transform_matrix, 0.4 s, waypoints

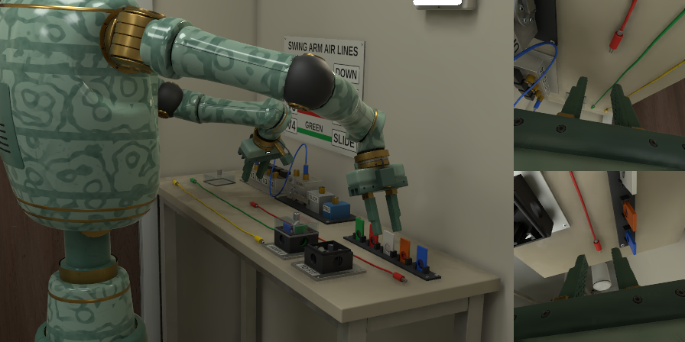R 470 -432 92, 0 -37 -93, 99 -13 5, 34. L 502 140 83, 5 55 -83, -100 -1 -6, 34. Base. Camera -466 -1481 507, 51 84 -21, 86 -52 1
right matrix: 0.138 0.990 0.002 0.470 0.920 -0.127 -0.371 -0.432 -0.367 0.053 -0.929 0.092; gripper: 0.034
left matrix: 0.042 -0.998 0.047 0.502 -0.834 -0.009 0.552 0.140 -0.550 -0.062 -0.833 0.083; gripper: 0.034
base: 0.000 0.000 0.000

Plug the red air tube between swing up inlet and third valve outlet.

right matrix: 0.056 0.998 -0.035 0.461 0.880 -0.066 -0.470 -0.477 -0.471 -0.004 -0.882 0.048
left matrix: -0.050 -0.998 0.039 0.495 -0.773 0.063 0.632 0.116 -0.633 0.002 -0.774 0.048
